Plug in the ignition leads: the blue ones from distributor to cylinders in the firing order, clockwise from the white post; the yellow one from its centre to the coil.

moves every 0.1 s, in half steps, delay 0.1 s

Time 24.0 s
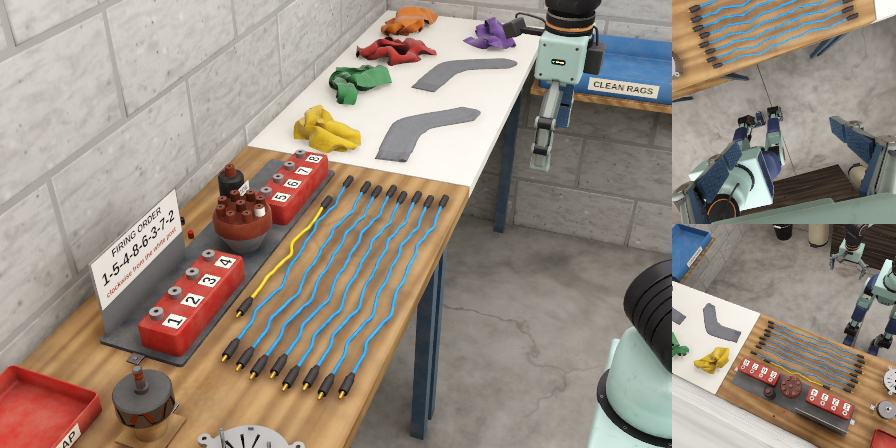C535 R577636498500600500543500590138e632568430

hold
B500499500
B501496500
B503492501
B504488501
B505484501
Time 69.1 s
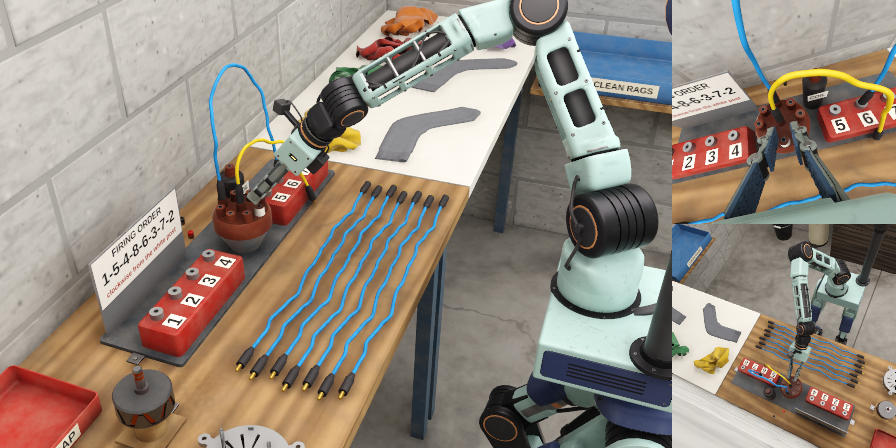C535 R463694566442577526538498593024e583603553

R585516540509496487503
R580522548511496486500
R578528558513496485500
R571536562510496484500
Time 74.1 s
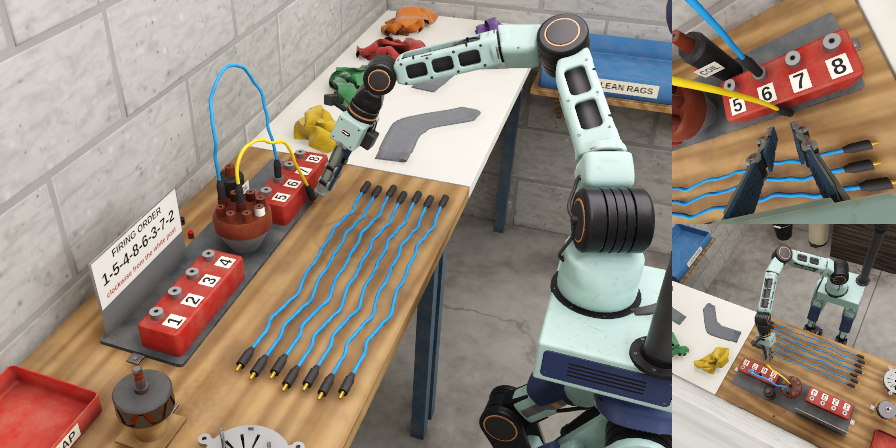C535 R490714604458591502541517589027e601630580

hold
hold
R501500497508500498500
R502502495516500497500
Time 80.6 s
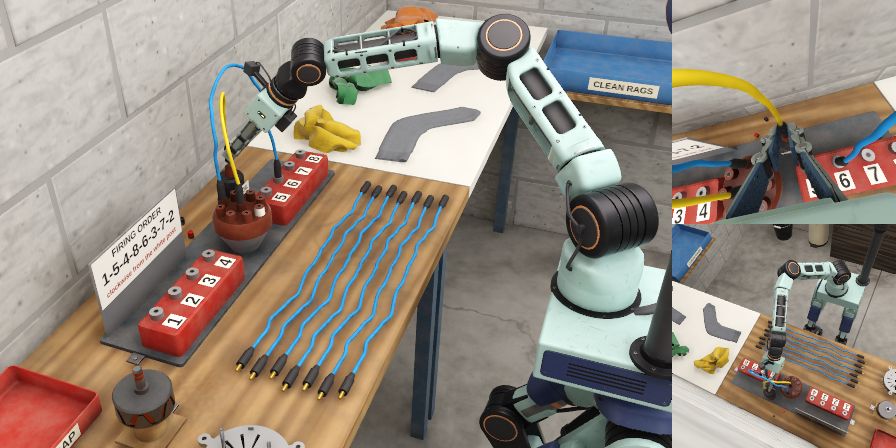C535 R443688597441577525539500592014e571625569

R502528499498500496500
R502538499497500493500
R504544498496500491500
R504554498495500489500
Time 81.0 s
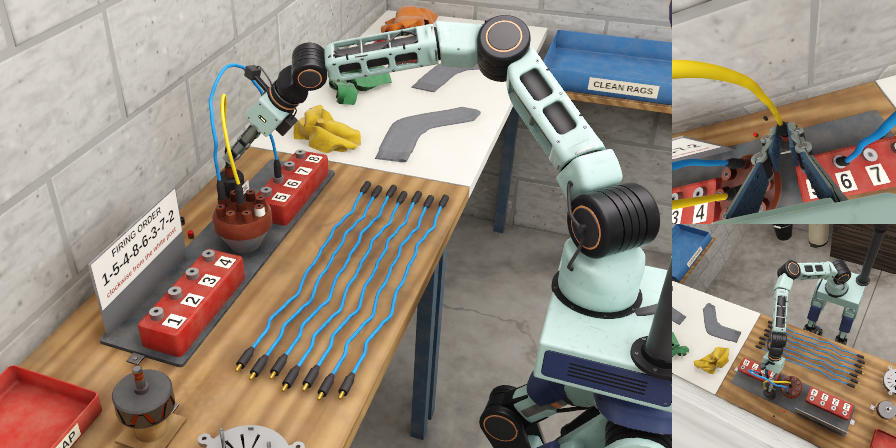C535 R443690597441577525539500592014e570626569

R504562498494500487500
R504564498
R504560498
R504542498495500489500
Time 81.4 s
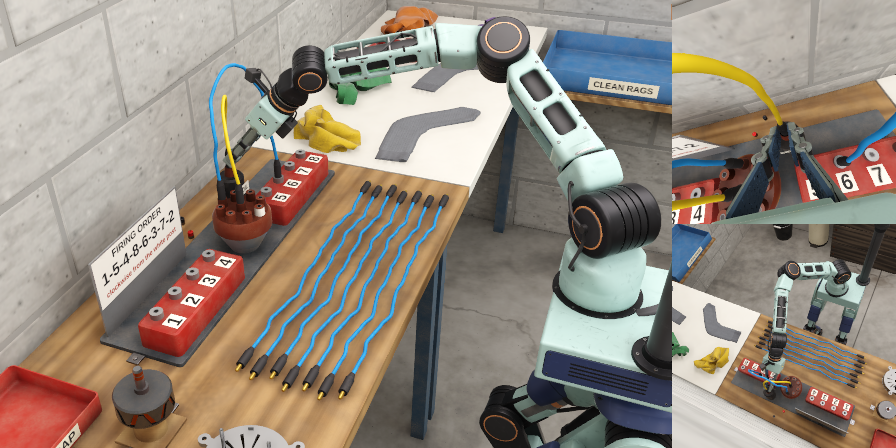C535 R443691597441577525539500592014e570627569

R502528499497500493500
R502514499498500496500
R500502500499500498500
R500498500
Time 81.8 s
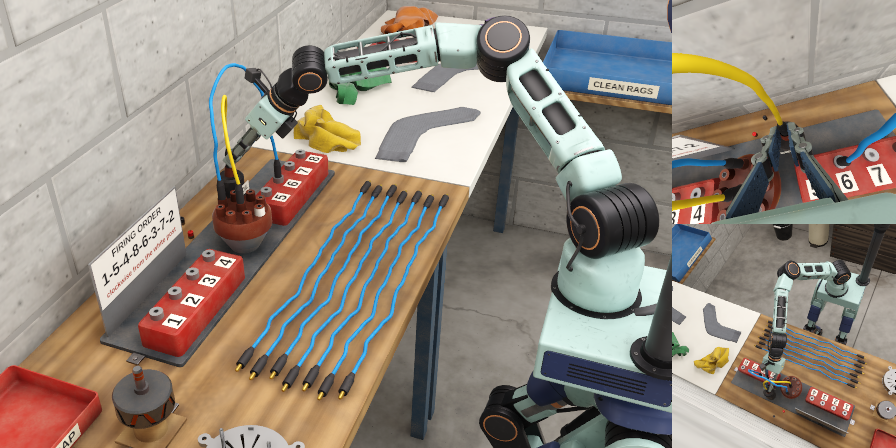C535 R443691597441577525539500592014e570626569

hold
R502498499500500500500
hold
hold
R502498499500500500510
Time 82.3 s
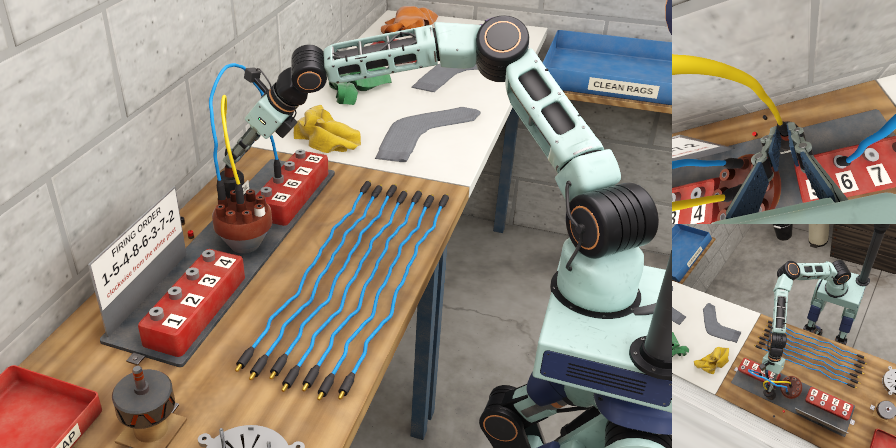C535 R443691597441577525539500592014e570626569

R502498499500500500509
hold
hold
hold
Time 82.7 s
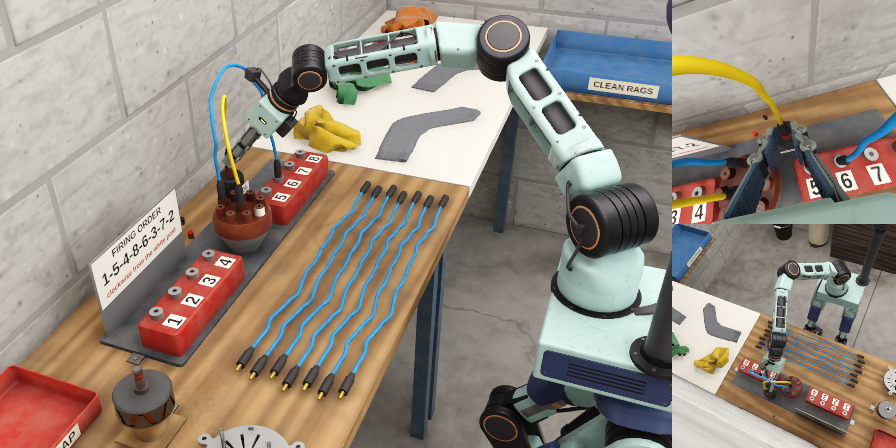C535 R443691597441577525539500592023e571626569

R514498496497502499500
R529494486495504498500
R544492472492508497500
R551494458486512493500
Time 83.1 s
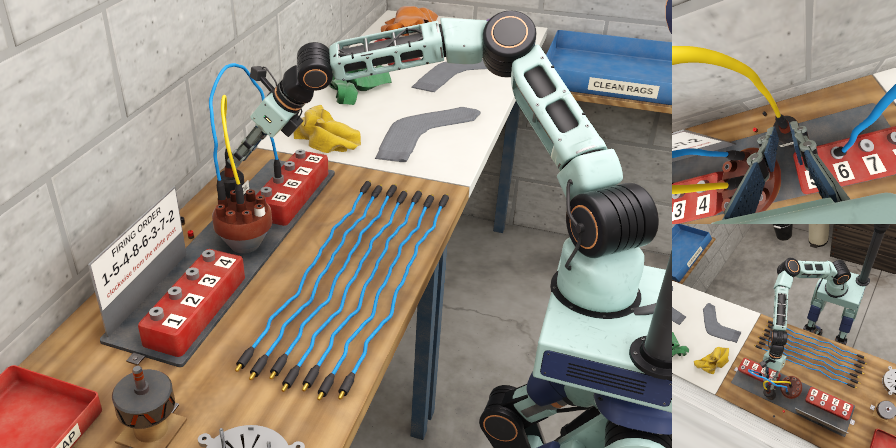C535 R448690595442578524541502591023e573624569

R545498446478516491500
R535502437473518489500
R528508432472520487500
R524508429472522487500
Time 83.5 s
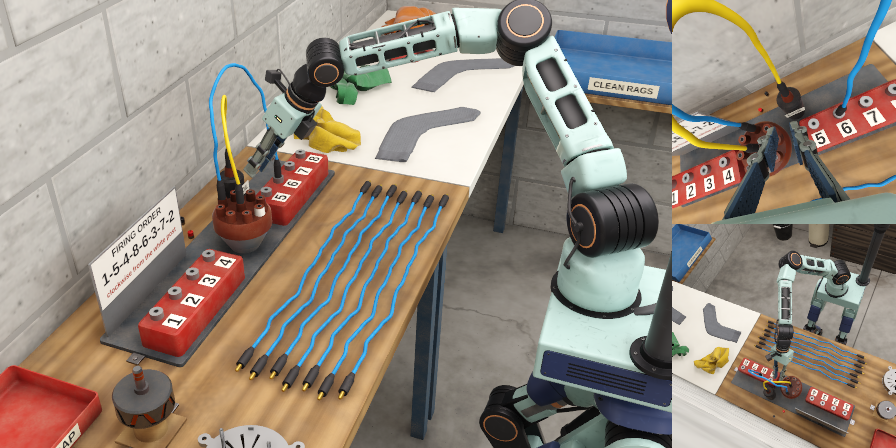C535 R457690583450585517552514584023e578618567

R521510428470522488500
R520510431470522488500
R522510430470522488500
R521510428472522487500
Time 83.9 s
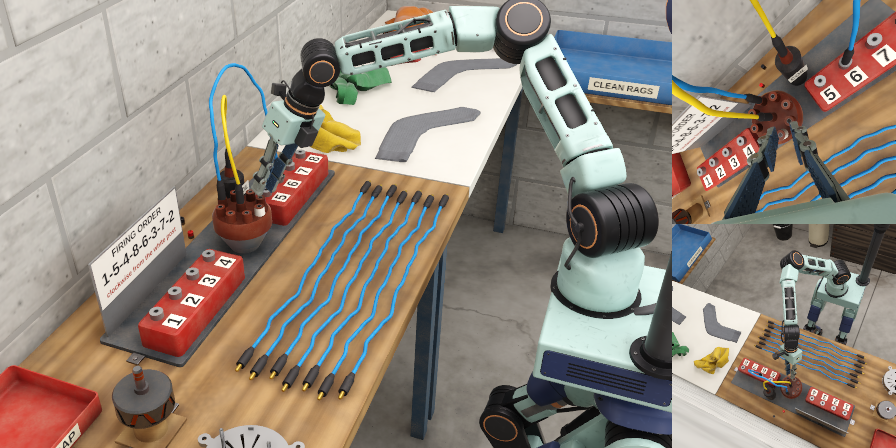C535 R462692565461592504569527567023e576615564

R521510428472522487500
R522508430470520488500
R523508432470520488500
R523510432470522488500
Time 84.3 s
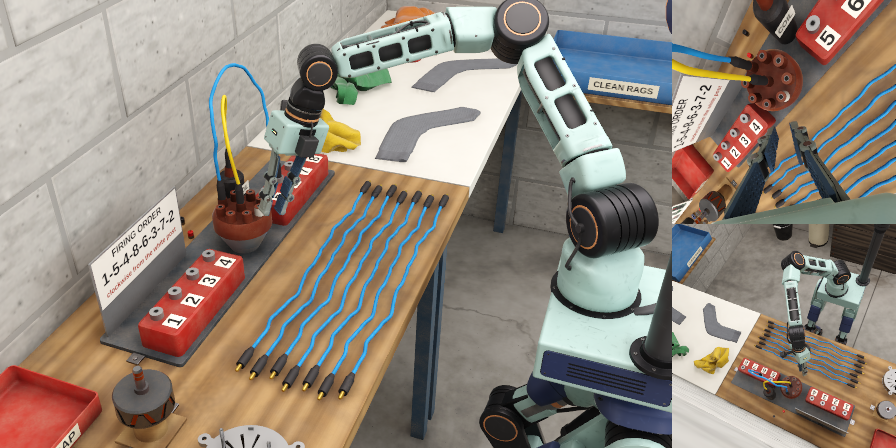C535 R466694552468594491580532551023e575615563

R520510429470522488500
R516510431472522487500
R505514431472522487500
R494518432470522488500
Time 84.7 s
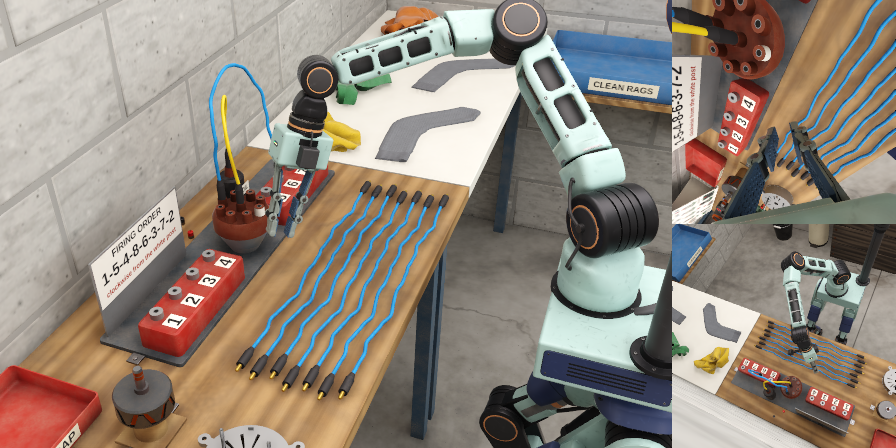C535 R470696536474593475590533529023e574616563

R484520433470522488500
R478520435470522488500
R476522434471520489500
R476522434471522489500
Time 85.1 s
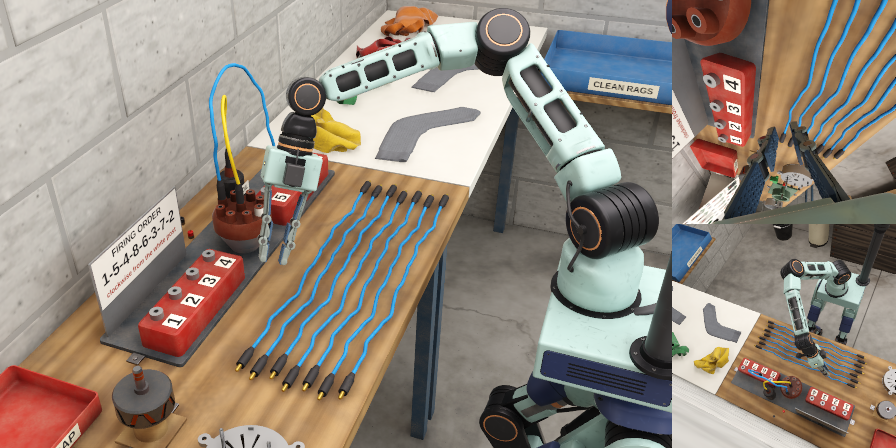C535 R466700521477588459596528506023e568621564

R476522434473522489500
R476520434473522489500
R476520434470522488500
R476522436471522489500
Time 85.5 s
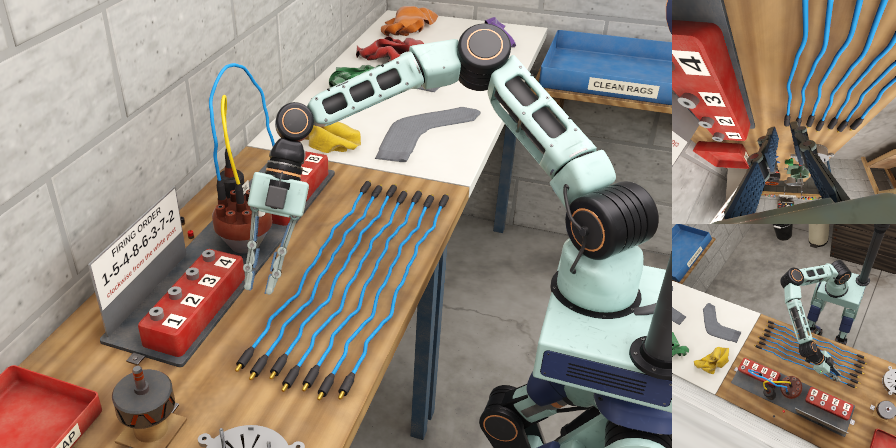C535 R461705507476580444597518485023e561628565

R478524440473522489500
R480526443473522490500
R485530458477518493500
R490534474481514493500
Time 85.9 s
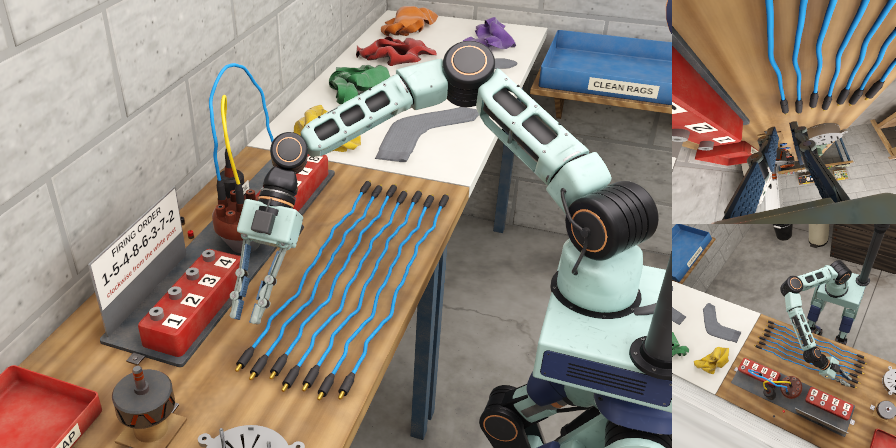C535 R456711493472568432594504465023e555638566

R495528489489508496500
R498520496495504498500
R500510500
hold
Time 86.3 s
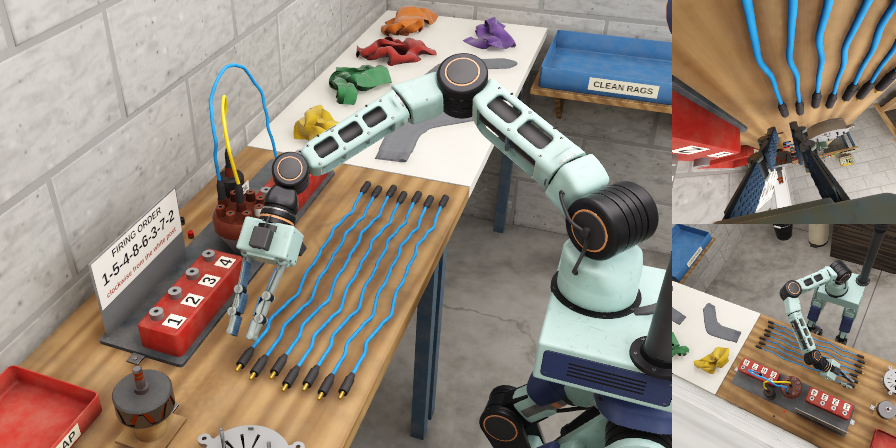C535 R455716491471564429592500461023e554642568

hold
R503512496
R502522490
R503526488
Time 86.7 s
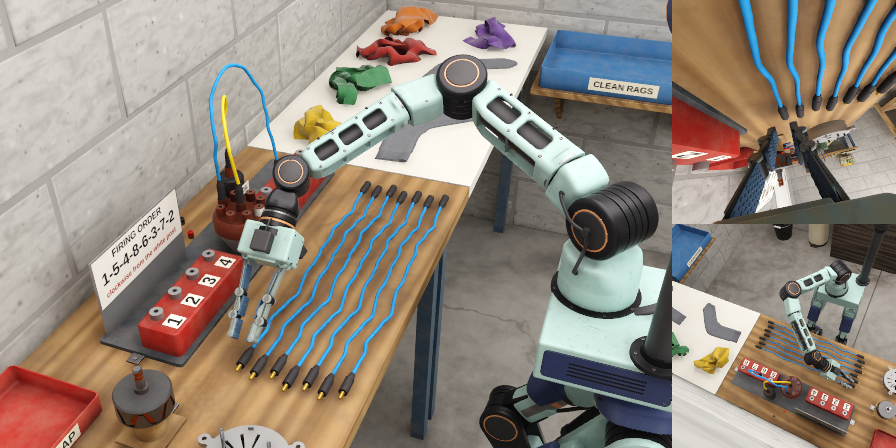C535 R455719491471565430592500461023e553644568

R503526488
R501528493
R501530497
R501522502
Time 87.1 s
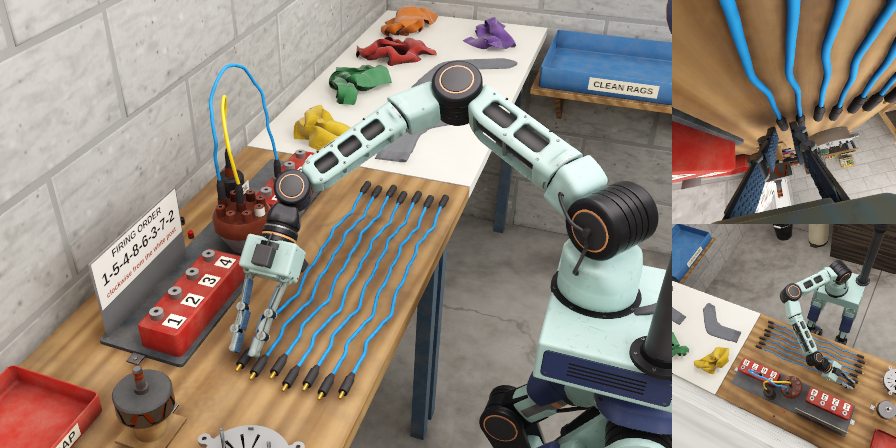C535 R455724489471565430592500461023e552646568

R501510502
R500506500
hold
R500506500499500498490
R500506500499500498490
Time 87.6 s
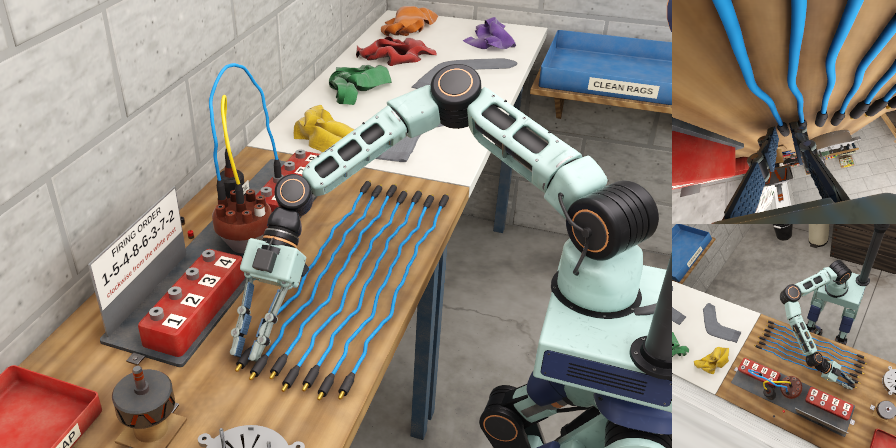C535 R455726489470564429592500461023e551648568

R500506500502500499478
R504504498502500499500
hold
hold
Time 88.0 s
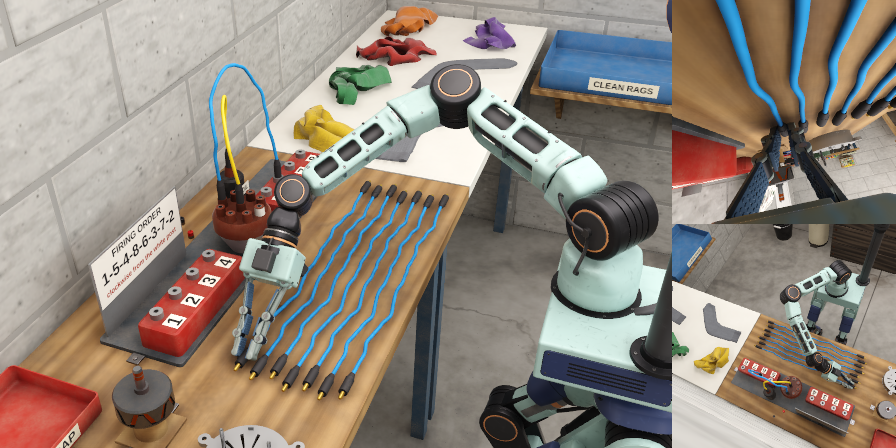C535 R455726489470564429592500461014e552648568

hold
hold
R502496499504496500500
R502484499510492502500
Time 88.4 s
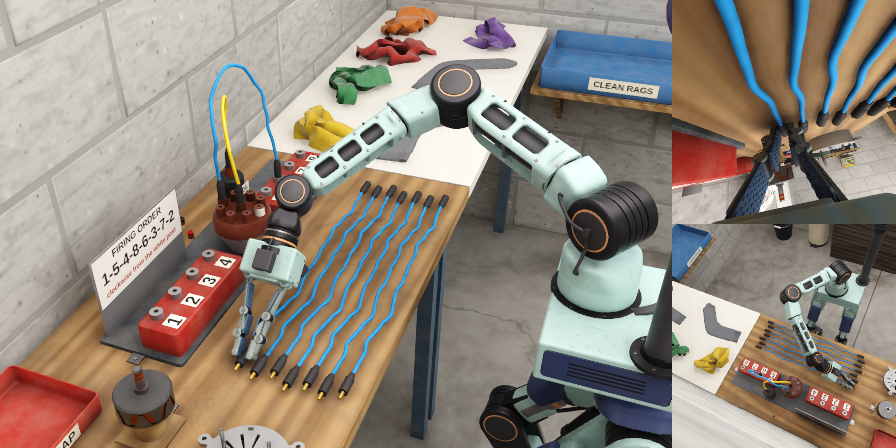C535 R455726489471565430593501462013e551647568

R500464500516488506500
R501450502522484509500
R498450505525480510500
R495458509527478511500
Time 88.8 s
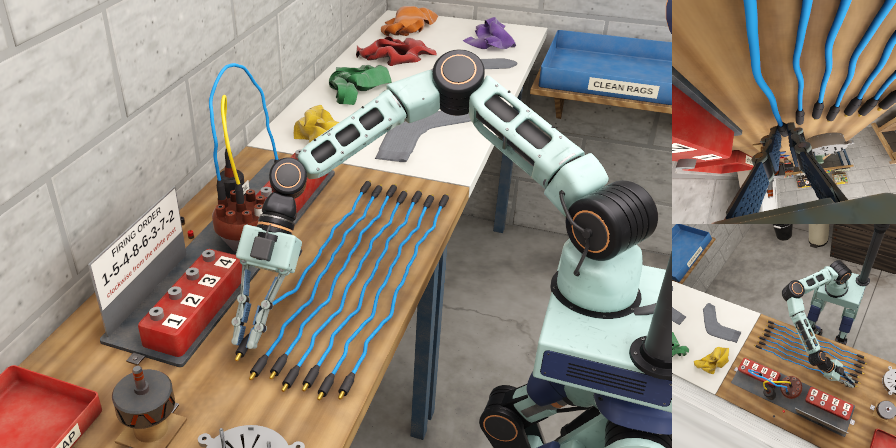C535 R455718489473572436595510472013e551639564

R492470517527478511500
R493480519527478511500
R492486521529478511500
R491488522529478511500
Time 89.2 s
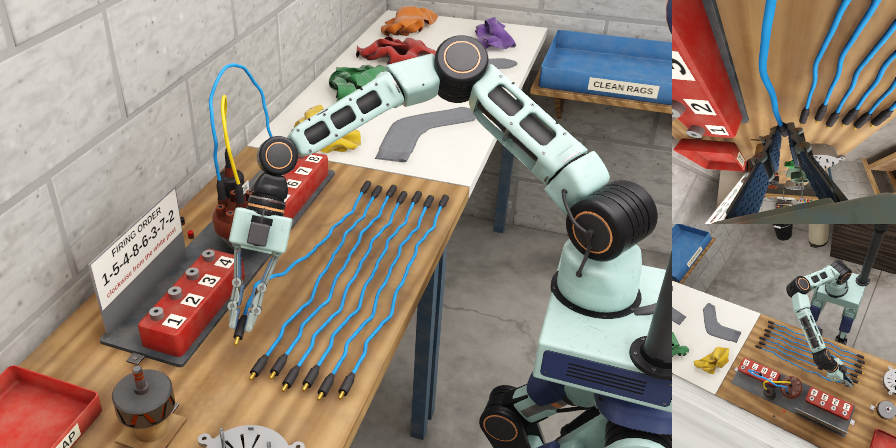C535 R454711494477584450597523494013e549628555

R491488524529478511500
R491488524529478511500
R491486522527480511500
R491486524527478511500
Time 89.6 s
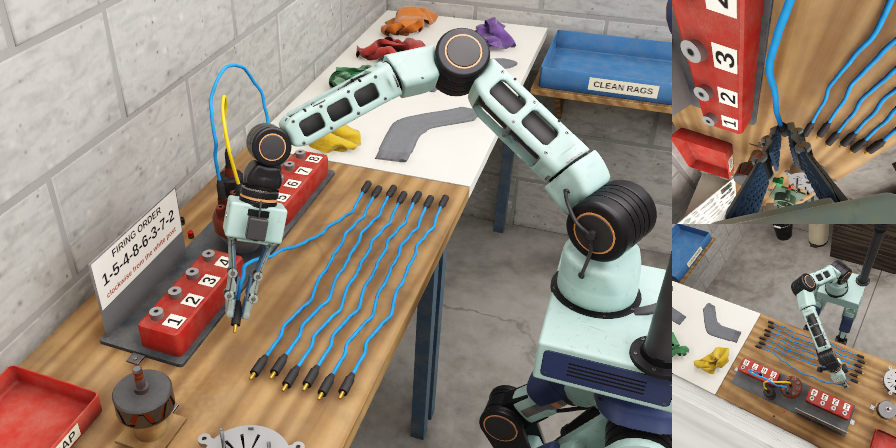C535 R452708499477591465594530516013e548623549

R491488524529478511500
R491488524530478512500
R492488521529478511500
R492486521529478511500
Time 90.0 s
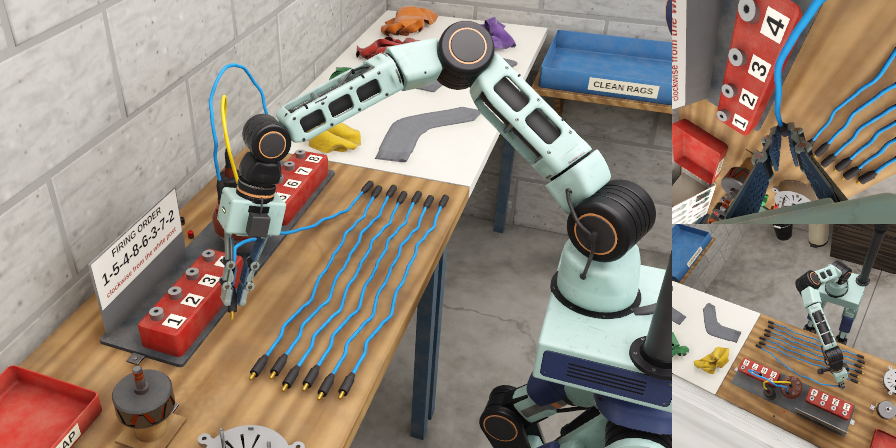C535 R450706503474594480588532536013e549619545

R491488524527480511500e504486489
R491486524527478511500e504496500
R491486524529478511500e505494496
R491488522529478511500e507484488
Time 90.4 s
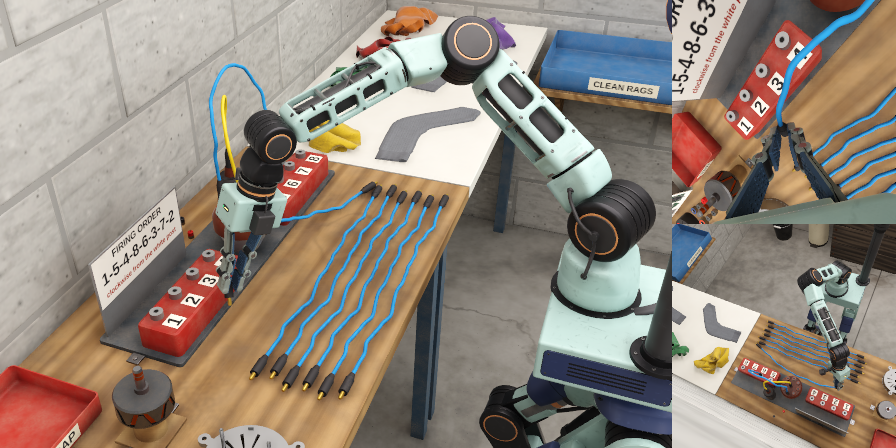C535 R448703509469595495578529556013e549616543

R491486522529478511500e507482488
R491486524528478513500e508492498
R491488522527478511500e511492499
R491486522529478511500e510486493
